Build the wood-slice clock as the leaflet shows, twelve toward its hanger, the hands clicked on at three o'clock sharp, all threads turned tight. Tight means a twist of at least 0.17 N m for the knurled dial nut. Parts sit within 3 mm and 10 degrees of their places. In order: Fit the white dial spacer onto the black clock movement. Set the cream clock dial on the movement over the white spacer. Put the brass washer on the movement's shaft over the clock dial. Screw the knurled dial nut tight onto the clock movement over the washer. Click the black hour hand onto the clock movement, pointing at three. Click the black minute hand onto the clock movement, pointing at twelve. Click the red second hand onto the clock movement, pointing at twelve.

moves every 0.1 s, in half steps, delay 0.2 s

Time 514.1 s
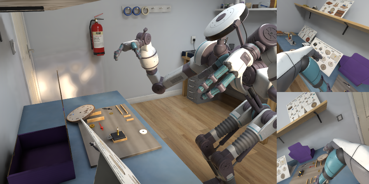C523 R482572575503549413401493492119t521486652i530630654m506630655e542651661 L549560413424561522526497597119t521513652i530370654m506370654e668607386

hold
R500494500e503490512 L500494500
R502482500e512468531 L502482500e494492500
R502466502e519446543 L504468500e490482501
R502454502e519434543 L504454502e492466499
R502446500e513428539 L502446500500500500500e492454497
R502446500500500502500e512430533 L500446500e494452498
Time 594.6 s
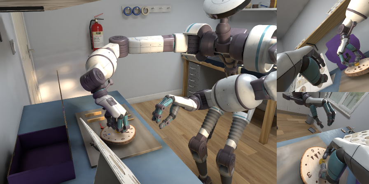C523 R472628450499600502567502426007t523537633i527574635m509555580e469553575 L517609438434557452547582533031t521468653i530417655m506416654e633548395

R503502502497560498500
R503502502497554498500e506444516 Le500500500
R505502503497550501500
R506502502499548502500e506460506
R506502502500548500500e500498507
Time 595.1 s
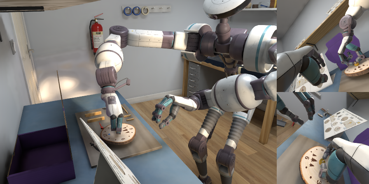C523 R471628451500600501513500401007t523537633i527574635m509555579e469540585 L517609438434557452547582533031t521468653i530417655m506416654e633548395

R506504502500552500500
R504504501500556500500
R504504501500558500500t504510496m500501499
R507504500499564502500
R507504500501574503500
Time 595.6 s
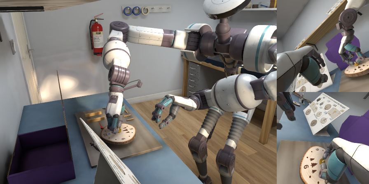C523 R471628452501600500466500406007t522537633i527574635m509555579e469536585 L517609438434557452547582533031t521468653i530417655m506416654e633548395

R506504499502582501500e504504440
R507504497502592501500e509498419
R507504497502598501500e514500404
R507504497502602501500e519502392
R505504496503596502500
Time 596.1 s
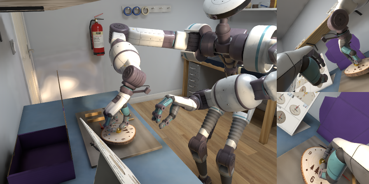C523 R472628453501600499412501453007t523538633i527574635m509556578e470538574 L517609438434557452547582533031t521468653i530417655m506416654e633548395

R504504493503576502500
R503504495503552502500t502506498i501495498e517510439
R502506497504524501500t500502500i500499500
R502504497503502499500t500499500i500501500
R502506497502484501500
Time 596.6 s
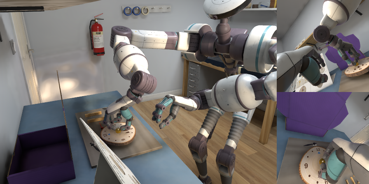C523 R473628453500600499404500526007t523537633i527574635m509556578e474540553 L517609438434557452547582533031t521468653i530417655m506416654e633548395

R499504497502464501500t500498500i500501500
R498502499501432498500t500498500e485484558
R498502499500408500500t500496500i499503500
R500500500498398499500i499503500e479494602
R499500502498398499500t500499500i499504500m500499502
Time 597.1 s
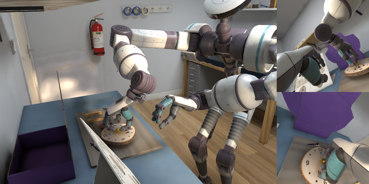C523 R473629452500600501400500500010t523536633i526577635m509556578e473538558 L517609437434557452547582533031t521468653i530417655m506416654e633548395

R497498501498404499500t501501500m500499507e488500593
R498498499497412498500i500501500e494494573
R498498499497424498500t501501500m500500507e499482548
R500500500497438498500m500500507
R498496499498444496500m500499506e501488520
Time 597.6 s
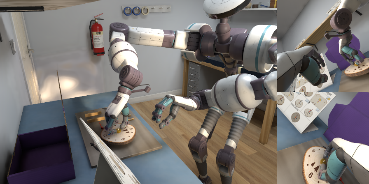C523 R472629452499600502438501421013t524534633i526581635m509555584e470537580 L517609438434557452547582533031t521468653i530417655m506416654e633548395

R497502501499446497500m500499504
R497498498498450499500
R499498497498452496500m500500501e499508502
R499498497499452497500
R498498496498452499500
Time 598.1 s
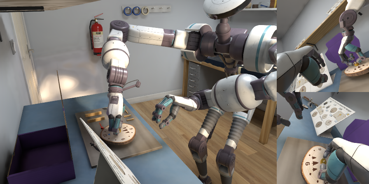C523 R472629452499600501488501401012t524535633i526581635m509554592e470535585 L517609438434557452547582533031t521468653i530417655m506416654e633548395

R498500499499448497500
R498502499501442498500e496558485
R501502498501438498500
R502500497501432498500e501548455
R502502497503420499500
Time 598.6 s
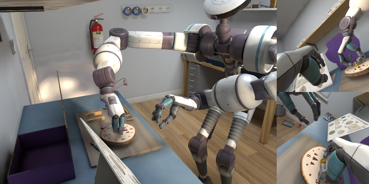C523 R472629451499600500537500407012t524535633i526581635m509554592e468546583 L517609438434557452547582533031t521468653i530417655m506416654e633548395

R502500497503408499500e512532407
R504502498503402499500
R505500496503398499500e526512383
R506502499504396501500
R504498498506396502500e541496383
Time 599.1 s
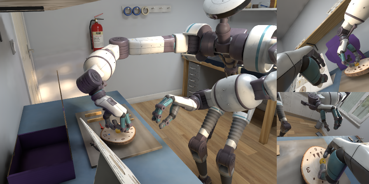C523 R472629451499600498588500452012t524535633i526581635m509554592e470557565 L517609438434557452547582533031t521468653i530417655m506416654e633548395

R504498501505398503500
R504498501505404503500e537484409
R502500501505422503500
R500496500505446503500t500502500i500497500
R502500501505472503500t500505500i501495500
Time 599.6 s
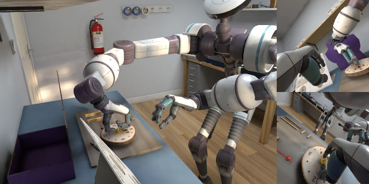C523 R474629451501600498585500552012t524535633i526581635m509554593e479557539 L517609438434557452547582533031t521468653i530417655m506416654e633548395

R499500502502490504500i501495500
Ri501495500
R500500500502498501500t500499499i500498499
Rt500500498i500496497m500500498
Ri500497498m500500496
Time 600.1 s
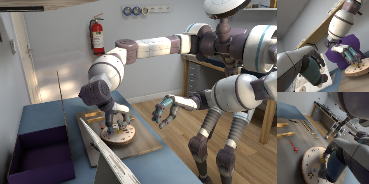C523 R474629451500600499569500572007t524539634i527578636m509554592e481555534 L517609438434557452547582533031t521468653i530417655m506416654e633548395

R498500499500508500500t501503499i501496499
R498500499500526500500m500500497
R498502499500550500500m500500498e487504523
R496502499500576500500i500495498m500500498
R496502499498596499500t500504499m500500497e466510576
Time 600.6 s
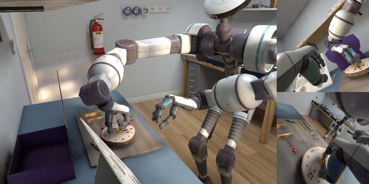C523 R474629451500600500574500567007t524538633i527576635m509554588e481556534 L517609438434557452547582533031t521468653i530417655m506416654e633548395

R494502501498602499500t501505498i501495498m500500497
R494502501497604498500t501506498i501495498m500500497e462502610
R494502501497604498500i501494498m500501497
R496502502497602498500t502507498e472488616
R498502503494598498500
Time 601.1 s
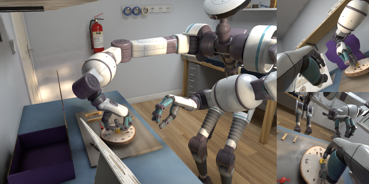C523 R473629450499600501599502488007t524538633i527575635m509554584e473557554 L517609438434557452547582533031t521468653i530417655m506416654e633548395

R498502503494594498500t502509497i501493497m500500498e484472598
R499502504495584497500
R501502503497572498500i501492497m500500497
R501502503496566499500e501444542
R503502502496560499500
